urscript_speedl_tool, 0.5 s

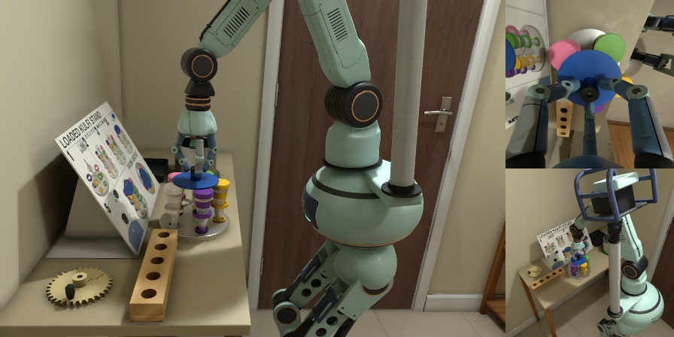R -118 336 939, 0 100 -1, 97 0 -25, 34, tips 0 -25 146, 22 12 147, -22 12 146. Base. Camera 1292, 2 33 94, 100 -7 0

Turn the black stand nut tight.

speedl(in_tool([0.000, 0.000, 0.000, 0.00, 0.00, 0.00]), a=5)
rq_move(240)
set_thumb([0.000, 0.030, -0.013])
set_index([-0.037, -0.022, -0.021])
set_middle([0.037, -0.020, -0.020])
set_base([0.000, 0.000, 0.000])
